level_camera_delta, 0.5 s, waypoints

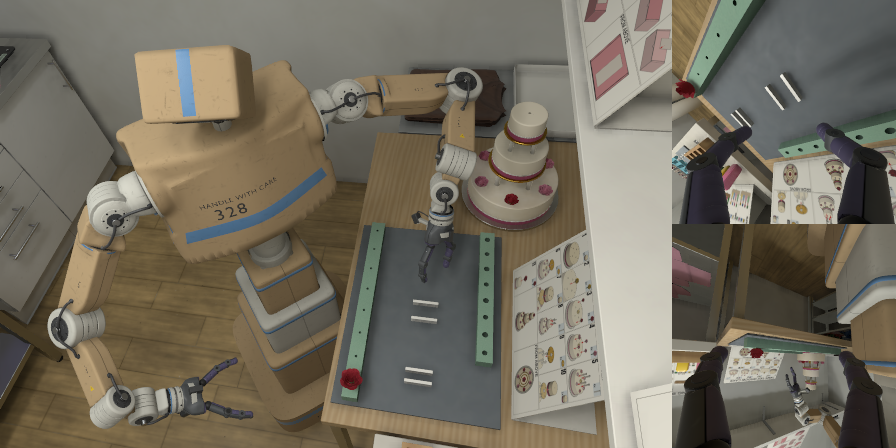R -383 1254 415, 81 50 32, -37 0 93, 126, tips 0 -74 146, 0 74 147. L 132 1163 672, -9 91 -41, 69 35 63, 76, tips 0 46 146, 0 -46 147. Base. Camera 1322, -9 81 58, 99 11 0

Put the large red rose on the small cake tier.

R500500500500500500500t500500500i500500500 L393515370483564488500t500500500i500500500 B500500500
